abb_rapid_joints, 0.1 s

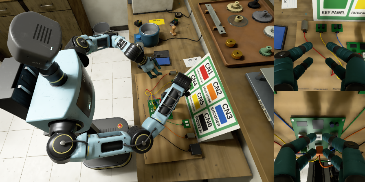R joints 66 0 -57 61 63 -112 141, 493 -2 82, -23 -1 -97, 2 -100 0, 10, tips 19 -13 131, 19 13 131, -19 14 131, -19 -14 131. L joints 41 49 -43 135 39 -99 149, 469 183 146, 57 1 -82, 1 -100 0, 26, tips 19 21 131, 19 -21 131, -19 -21 131, -19 21 131. Torso joints 653. Base. Camera 349 -366 879, -1 51 -86, 99 -9 -7
T_ROB_R: MoveAbsJ [66.3,0.0,-57.4,60.8,62.7,-112.0,141.3], vmax, fine, tool0;
T_ROB_R: g_MoveTo 9.5;
T_ROB_R: Set_thumb [18.6,-13.0,131.3];
T_ROB_R: Set_index [18.6,12.7,131.2];
T_ROB_R: Set_middle [-18.6,14.1,131.2];
T_ROB_R: Set_ring [-18.6,-13.8,131.2];
T_ROB_L: MoveAbsJ [41.2,49.2,-42.5,134.8,39.1,-99.2,149.4], vmax, fine, tool0;
T_ROB_L: g_MoveTo 25.8;
T_ROB_L: Set_thumb [18.6,21.1,131.1];
T_ROB_L: Set_index [18.6,-20.8,131.0];
T_ROB_L: Set_middle [-18.6,-21.0,131.1];
T_ROB_L: Set_ring [-18.6,20.8,130.7];
Set_torso [652.6];
Set_base [0.0,0.0,0.0];

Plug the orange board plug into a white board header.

T_ROB_R: MoveAbsJ [66.7,-1.3,-59.6,55.0,64.4,-108.8,139.1], vmax, fine, tool0;
T_ROB_R: g_MoveTo 9.9;
T_ROB_R: Set_thumb [18.6,-12.5,131.0];
T_ROB_R: Set_index [18.6,12.7,131.0];
T_ROB_R: Set_middle [-18.6,5.7,128.4];
T_ROB_R: Set_ring [-18.6,-6.5,128.5];
T_ROB_L: MoveAbsJ [41.0,49.3,-42.6,134.8,39.0,-99.0,149.4], vmax, fine, tool0;
T_ROB_L: Set_thumb [18.6,21.2,131.1];
T_ROB_L: Set_index [18.6,-20.9,131.0];
T_ROB_L: Set_middle [-18.6,-20.7,131.0];
T_ROB_L: Set_ring [-18.6,20.6,130.7];
Set_torso [653.6];
Set_base [0.1,-0.1,0.0];
